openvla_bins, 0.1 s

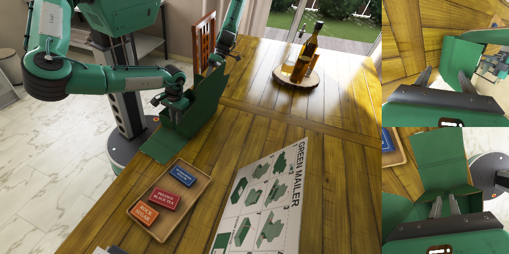R -65 -30 884, -1 71 70, -81 -42 41, 20. L 94 -230 1032, -35 91 22, -46 3 -89, 68. Base. Camera 688, 1 -71 -70

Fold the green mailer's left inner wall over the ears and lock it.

128 129 129 128 128 128 45 120 139 123 128 128 128 162 128 128 128
